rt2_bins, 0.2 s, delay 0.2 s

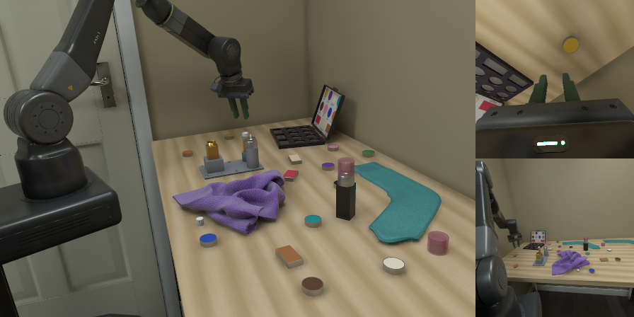R 666 66 78, 26 13 -96, -43 90 0, 27. Base. Camera -64 -1005 391, 52 79 -34, 82 -57 -8

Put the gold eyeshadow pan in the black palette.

0 120 131 126 126 133 101 155 128 128 128
